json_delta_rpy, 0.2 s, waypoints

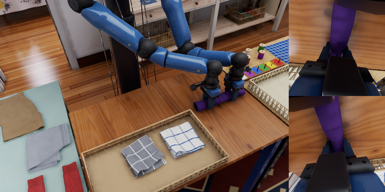R 499 225 12, 0 0 -100, 100 -4 0, 40. L 503 360 12, 0 0 -100, -100 5 0, 43. Base. Camera 1134 -334 872, -68 24 -70, 39 92 -7

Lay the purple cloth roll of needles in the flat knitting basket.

{"right": {"position": {"x": 0.9, "y": 0.1, "z": -0.3}, "grip": 0.37}, "left": {"position": {"x": 0.2, "y": 0.2, "z": -1.1}, "rotation": {"roll": 0.0, "pitch": -0.1, "yaw": 0.0}, "grip": 0.37}, "base": {"forward": 0.0, "left": 0.1, "turn_left": 0.0}}
